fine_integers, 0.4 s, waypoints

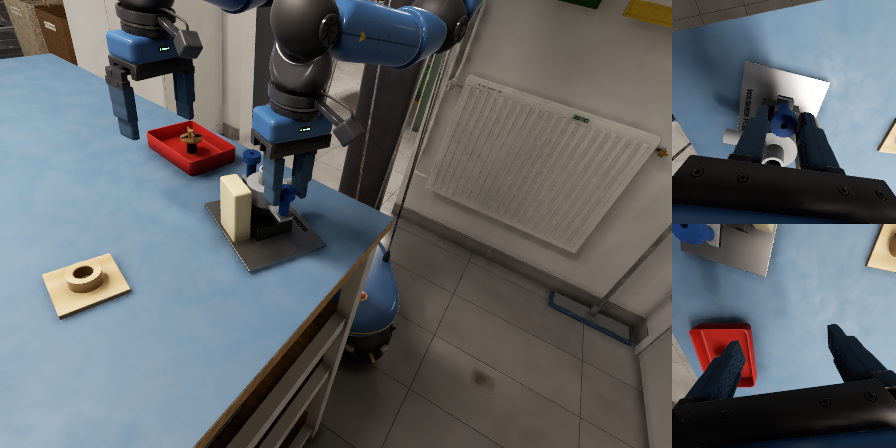R 617 -153 147, 0 0 -100, 100 -5 0, 94. L 611 71 111, 0 0 -100, 90 -44 0, 36. Base. Camera 1021 282 418, -76 -23 -61, -41 89 17
61658,-15316,14702,22750,21655,-37,9400,61132,7111,11114,26671,16551,-45,3576,0,0,0

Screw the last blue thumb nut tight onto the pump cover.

61567,-15234,14759,22750,21656,-37,9400,61154,7152,11166,15944,27026,-18,3576,-25,-11,-2
